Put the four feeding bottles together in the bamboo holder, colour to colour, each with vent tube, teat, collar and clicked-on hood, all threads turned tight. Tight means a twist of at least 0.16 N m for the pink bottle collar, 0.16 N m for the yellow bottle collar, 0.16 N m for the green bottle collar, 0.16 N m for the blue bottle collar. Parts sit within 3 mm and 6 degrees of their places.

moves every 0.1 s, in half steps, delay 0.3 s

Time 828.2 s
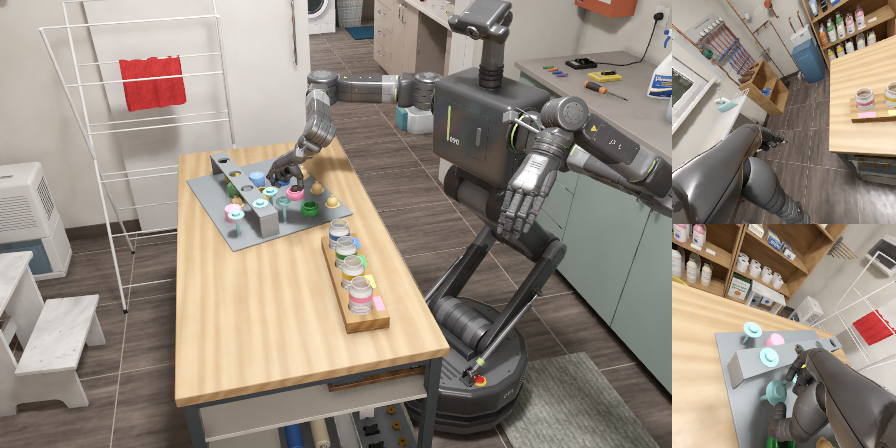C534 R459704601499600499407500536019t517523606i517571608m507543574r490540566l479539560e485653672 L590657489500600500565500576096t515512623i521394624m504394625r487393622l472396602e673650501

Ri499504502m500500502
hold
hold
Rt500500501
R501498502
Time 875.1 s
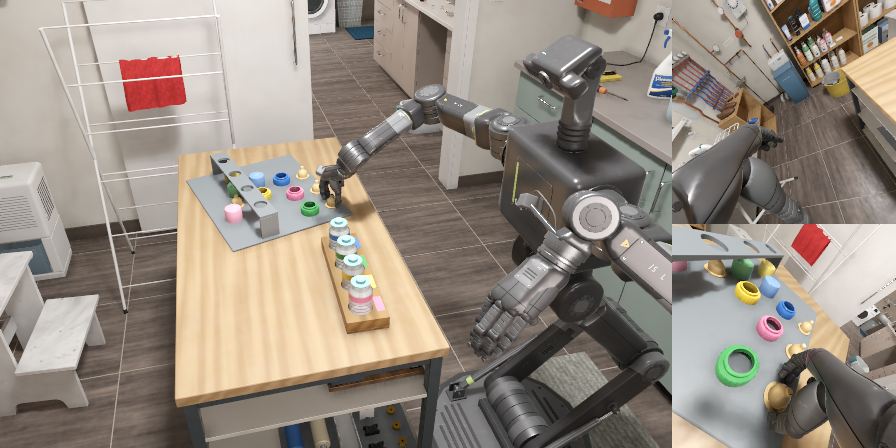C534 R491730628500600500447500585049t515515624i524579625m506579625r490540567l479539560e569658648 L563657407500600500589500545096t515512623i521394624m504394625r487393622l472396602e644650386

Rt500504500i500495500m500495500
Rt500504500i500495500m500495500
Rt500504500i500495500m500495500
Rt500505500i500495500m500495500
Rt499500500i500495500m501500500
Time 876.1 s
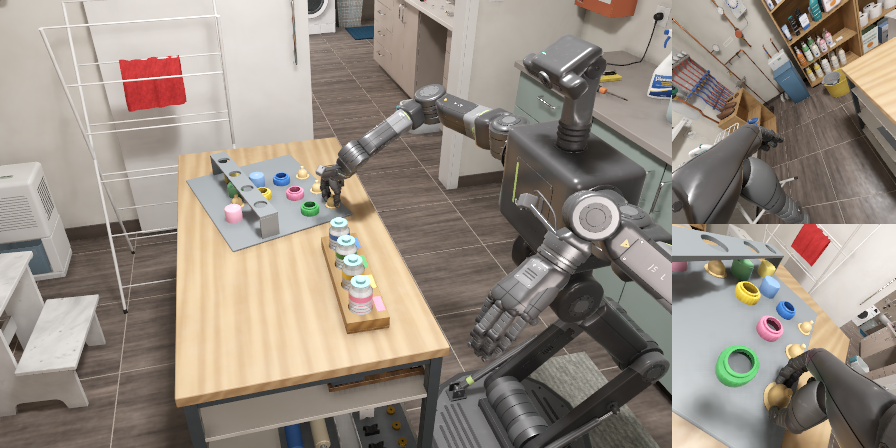C534 R491729628500600500447500585030t515522625i524566626m506568626r490540566l479539560e569658648 L563657407500600500589500545096t515512623i521394624m504394625r487393622l472396602e644650386

R499418498500486500500i500496499r500500497
R501388497500478500500r500500497l500500498
R504378475500470500500r500500497l500500498
R509390439500464500500
R514422401500462500500t501510498i499495499r500501497l500501498
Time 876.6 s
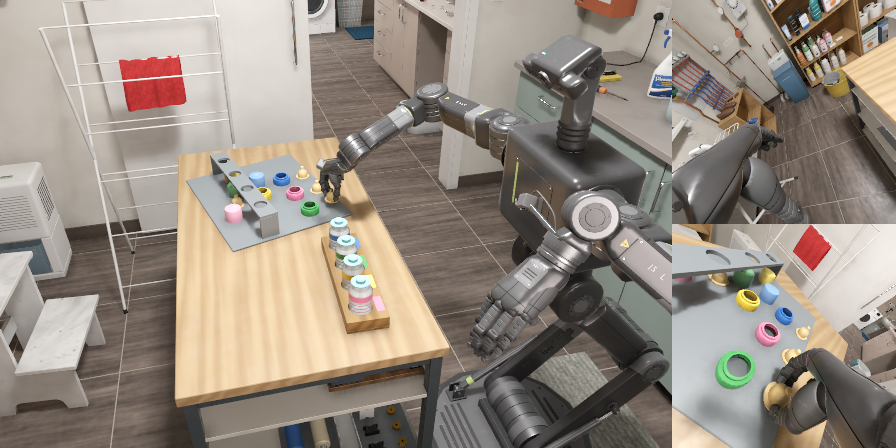C534 R491724628500600500445500583028t515524624i523567626m507568625r490540562l479540556e571657649 L563657407500600500589500545096t515512623i521394624m504394625r487393622l472396602e644650386

R516456377500464500500t501511498m499494498l500501498e467488487
R518480363499466498500e450484476
R517490361499468498500r500501499l500501498e441488467
R519492361499470498500
R519494361500470500500
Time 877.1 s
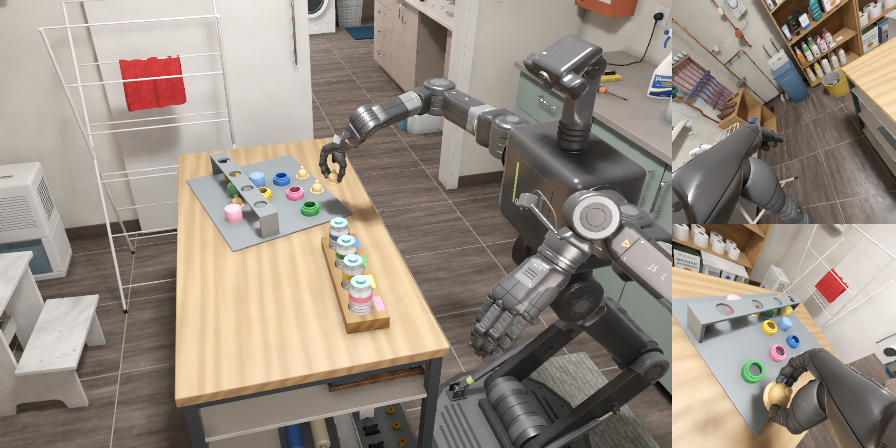C534 R493700614499600500424499565028t516524624i524567625m507568625r490541558l479540553e572653650 L563657407500600500589500545096t515512623i521394624m504394625r487393622l472396602e644650386

R519494361500470500500r499501499
R519494361500468500500
R518492359499468498500e423488424
R519492361497468499500e427488418
R519492363498470501500e432486408
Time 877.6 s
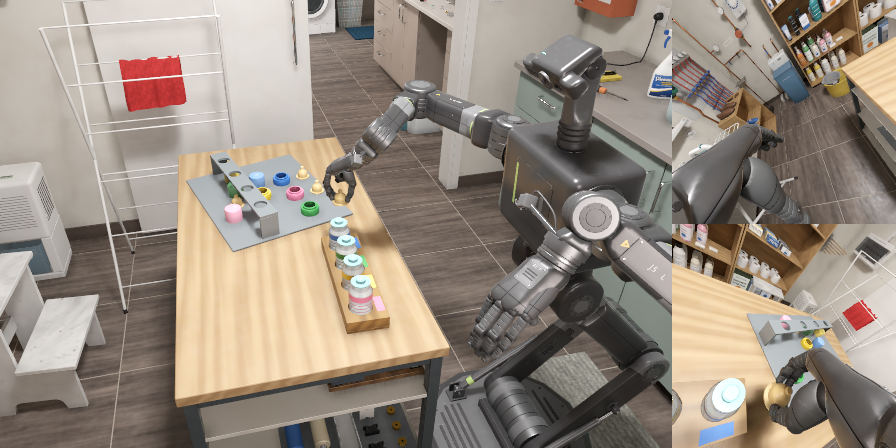C534 R498697580500600501409499542028t516524624i524567626m506568625r490542557l478542551e555651639 L563657407500600500589500545096t515512623i521394624m504394625r487393622l472396602e644650386

R521494362500470500500
R519490361498470501500
R521494362497468499500
R519492363498468501500
R518492365500470500500
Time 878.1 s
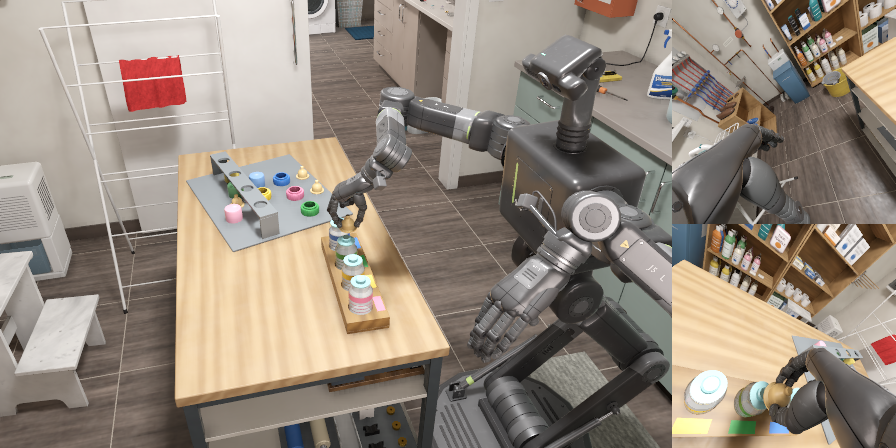C534 R503696545500600501401500517028t516524624i524567626m506568625r490542556l478542551e537648617 L563657407500600500589500545096t515512623i521394624m504394625r487393622l472396602e644650386

R517494385500474500500
R514494416498480501500
R509496450498488501500
R504496477498494501500
R503498490
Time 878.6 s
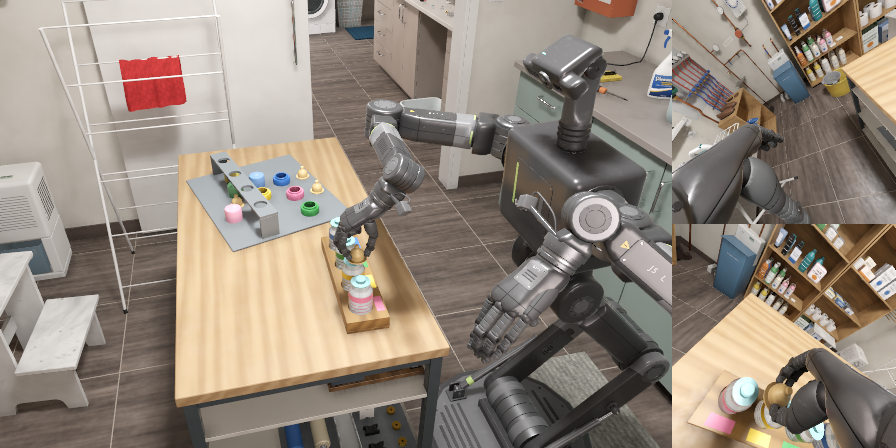C534 R508694508500600501401500488028t516524624i524567626m506568625r490542556l478542551e527647590 L563657406500600500589500545096t515512623i521394624m504394625r487393622l472396602e644650386

hold
hold
hold
hold
hold
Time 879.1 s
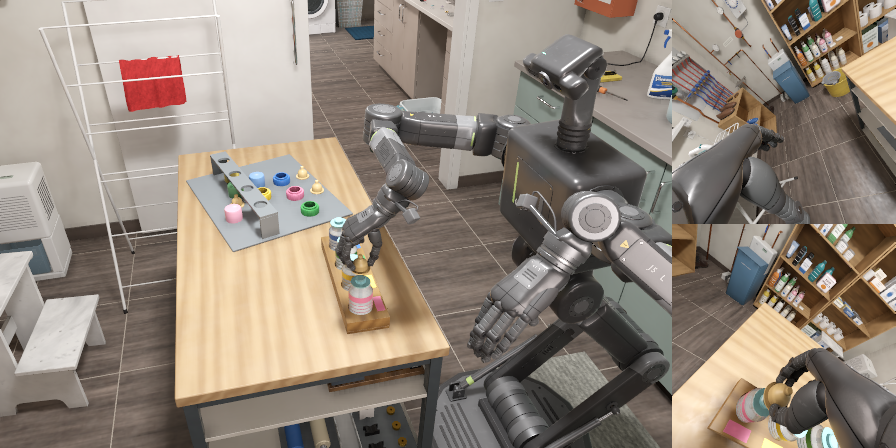C534 R509694500500600500402500483028t516524624i524567626m506568625r490542556l478542551e526647584 L563657407500600500589500545096t515512623i521394624m504394625r487393622l472396602e644650386

Rt499511497i499494498r500501500
hold
R502498506
Rt501509498i500496499m500495498
Rt501507499i500497500m501496499
Ri500497499
Rm500496499
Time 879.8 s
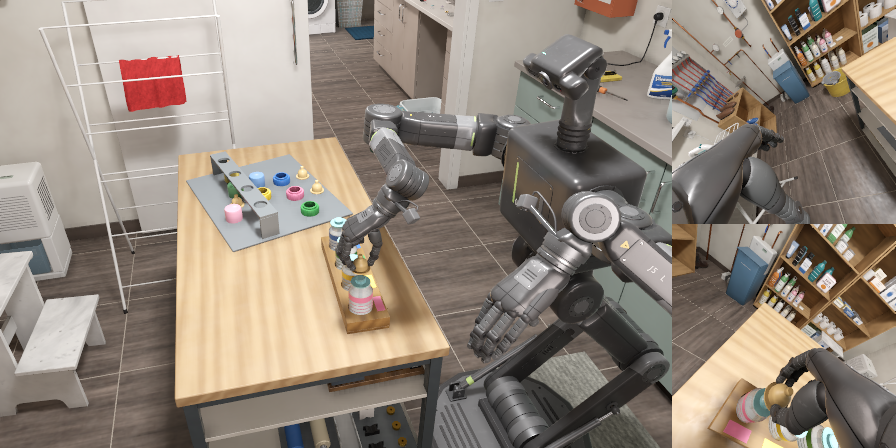C534 R509694500500600500402500483027t514524624i523566625m506568625r490543556l478542551e526647584 L563657407500600500589500545096t515512623i521394624m504394625r487393622l472396602e644650386

Rl500500501
R501506502498500501500
R501522502494500500500
R503532501494500500500
R501534502
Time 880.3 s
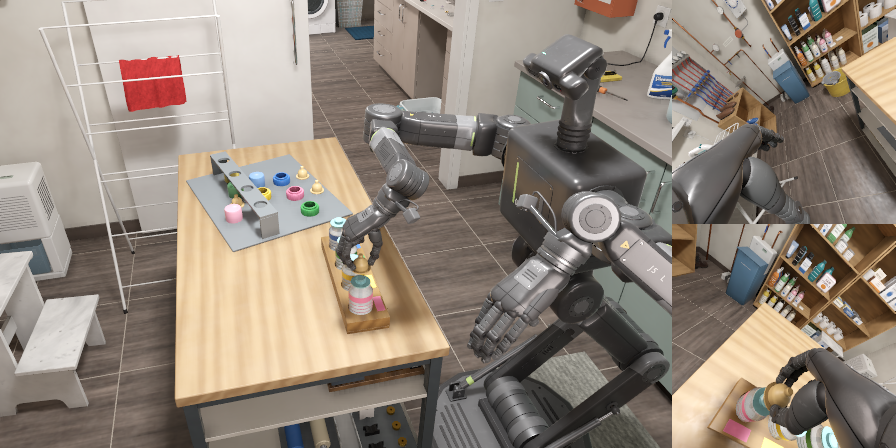C534 R509694501500600500402500483028t515524624i524566625m506568625r490543556l478542551e526647584 L563657407500600500589500545096t515512623i521394624m504394625r487393622l472396602e644650386

R501530502
R501526502
R501518502
hold
Rt502508499
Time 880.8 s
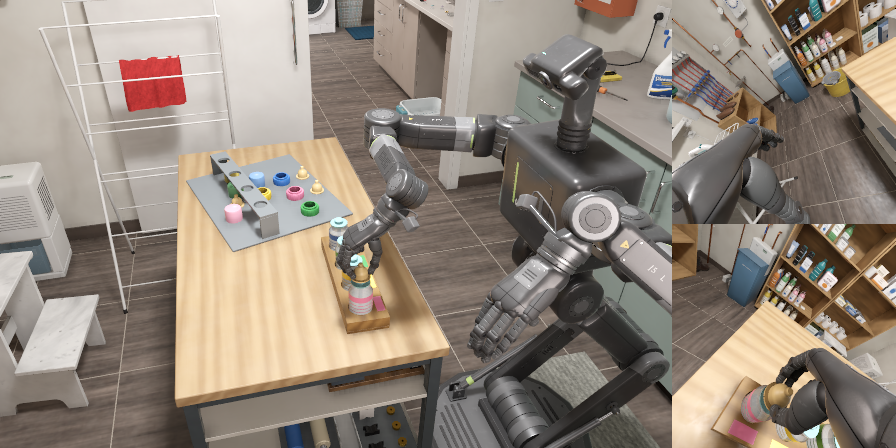C534 R509701500500600497402499483028t515524624i524566625m506568625r490543556l478542551e526651586 L563657407500600500589500545096t515512623i521394624m504394625r487393622l472396602e644650386

hold
hold
R501498502t500504499i499498500m500498499
R501496502t499500500i500499500m500499500
Rt499499500i500501500m500501500
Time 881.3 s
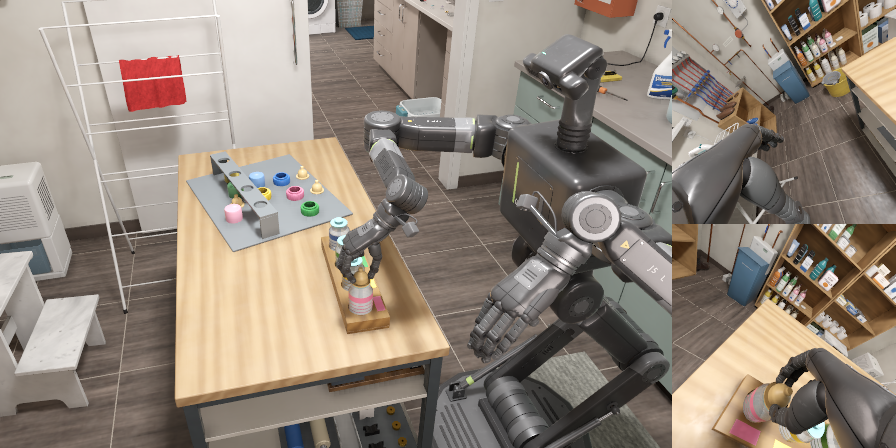C534 R509703500500600497402499483028t516524624i524567625m506568625r490543556l478542551e526652586 L563657407500600500589500545096t515512623i521394624m504394625r487393622l472396602e644650386

R501490502t499498500i500502500m500502500
R501468502500502500500t500498500i500503500m500503500
R500442506500504500500t500497500i500503500m500503500
R494424534500512500500t500492500i500509500m500509500r500498503l501498502
R487426569500518500500t500494500r500499503l500499503
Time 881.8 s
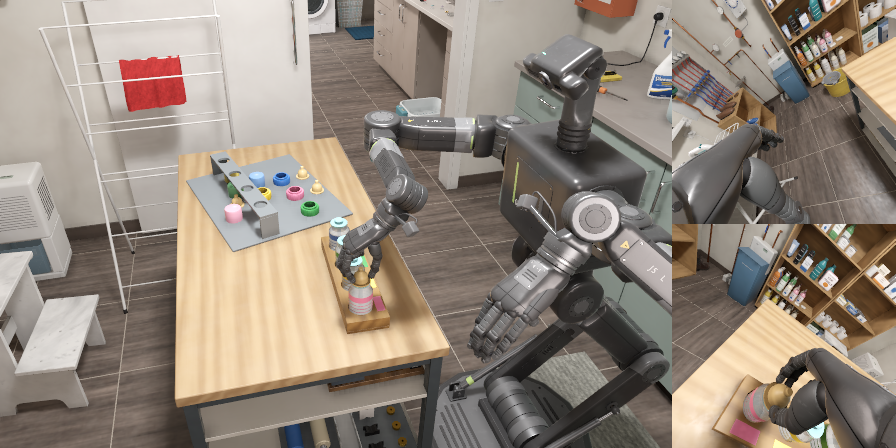C534 R509703500500600497402499483031t515522625i524567625m506569626r490543556l478542551e526652586 L563657407500600500589500545096t515512623i521394624m504394625r487393622l472396602e644650386

R479458604500520500500i500507500r500497504l501498505
R475496629500520500500r500499505
R473522640502520499500r500499505l500500502
R473528640502518499500r500500504l500500502
R472528638502518499500
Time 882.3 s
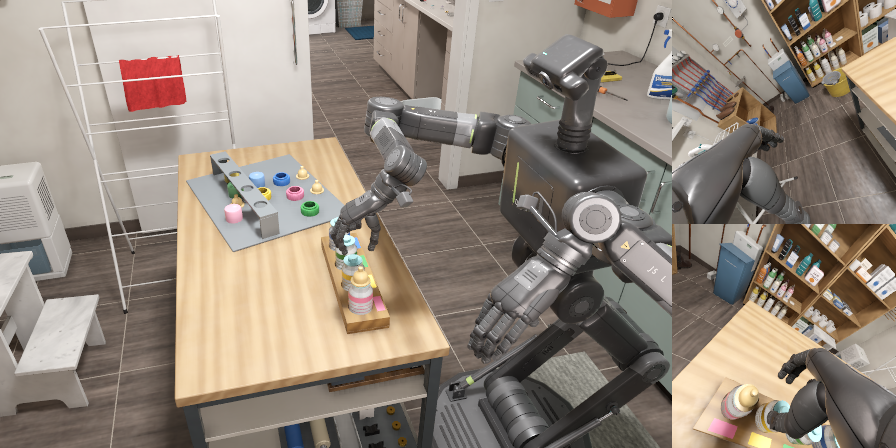C534 R507688511499600497400499493048t515515625i524578625m506578626r490541560l478540554e528645594 L563657406500600500589500545096t515512623i521394624m504394625r487393622l472396602e644650386

R472528638502518499500r500500502l501499503
R474528638502518499500l501500502
R472528638500518500500
R470528639500518500500
R472528638502518499500
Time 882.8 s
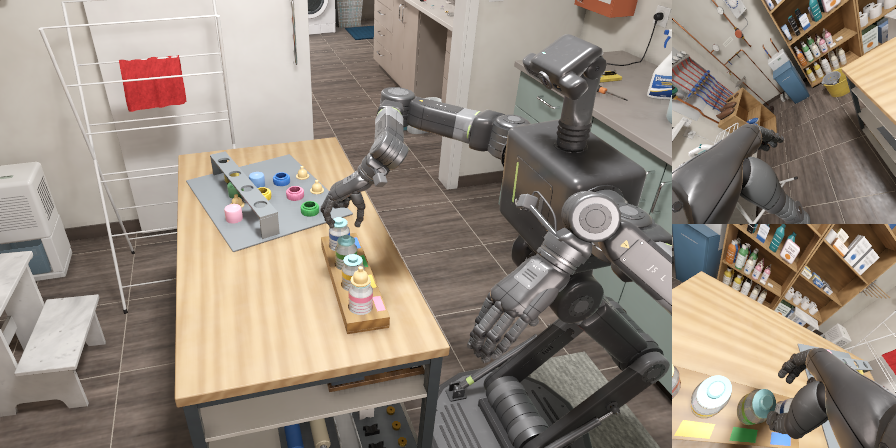C534 R501694542499600498400499508049t515515625i524579625m506579626r490540565l478539558e540649623 L563657407500600500589500545096t515512623i521394624m504394625r487393622l472396602e644650386

R472528638502518499500
R472530638500518500500
R470528639500518500500
R470528639502520499500
R472528636502518499500
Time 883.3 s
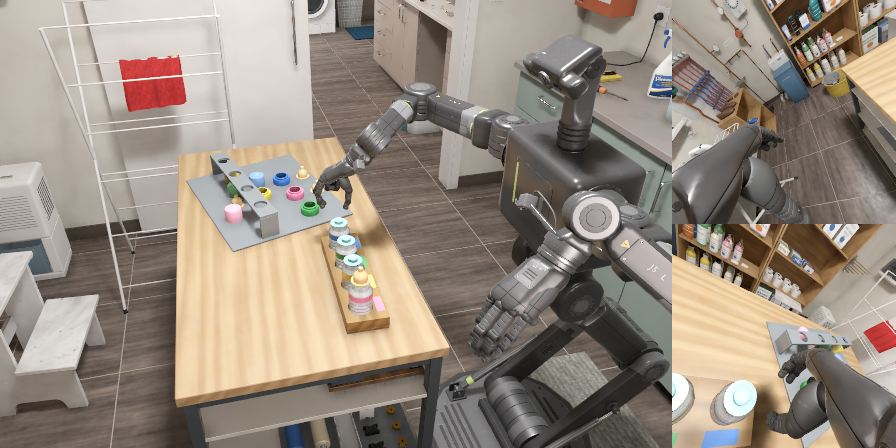C534 R493702580500600499403500524049t515515625i524579625m506579626r490540566l479539560e559653642 L563657407500600500589500545096t515512623i521394624m504394625r487393622l472396602e644650386

R472528636501518502500
R472528636501518502500
R472526636501520502500
R472528632502518499500
R473526629502518499500
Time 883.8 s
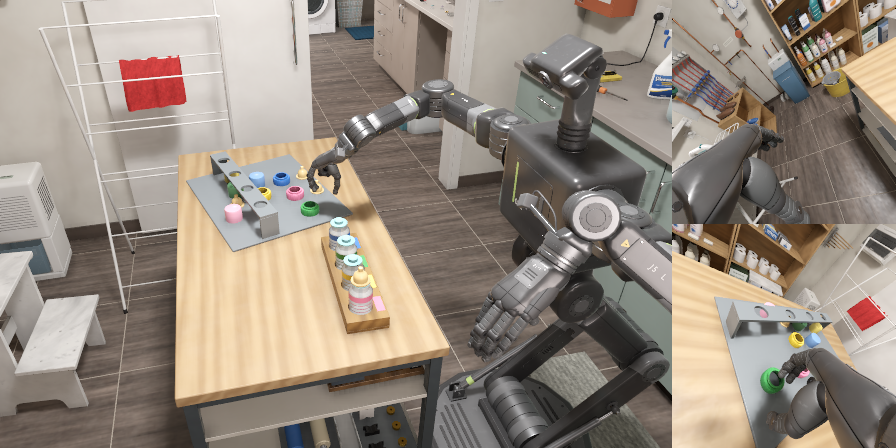C534 R487709611500600499407501538049t515515625i524579625m506579626r490540566l479539560e574655650 L563657407500600500589500545096t515512623i521394624m504394625r487393622l472396602e644650386

R480520601502514499500
R485512568501510502500
R492506535
R495502517
R498500505
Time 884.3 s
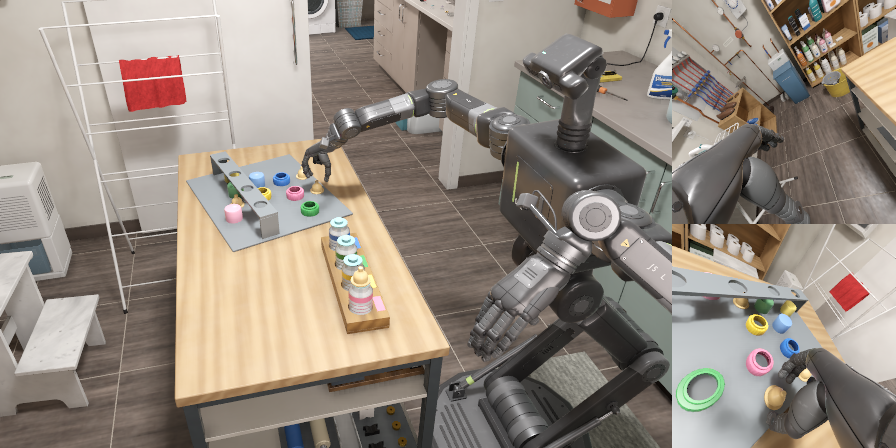C534 R480716644500600499414501552049t515515625i524579625m506579626r490540566l479539560e577655652 L563657407500600500589500545096t515512623i521394624m504394625r487393622l472396602e644650386

hold
hold
hold
hold
hold
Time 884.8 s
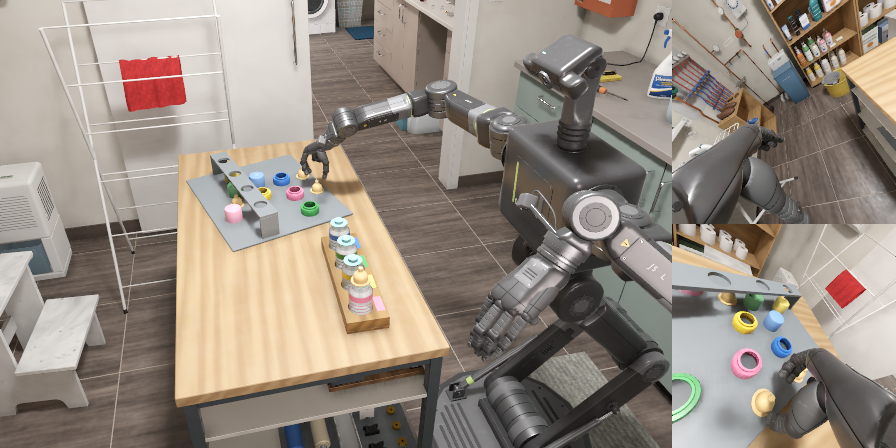C534 R478718652500600500416500554049t515515625i524579625m506579626r490540566l479539560e576656652 L563657407500600500589500545096t515512623i521394624m504394625r487393622l472396602e644650386

R500498496
hold
R499498496
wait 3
R500518500502502499500
R501536502
R501546502
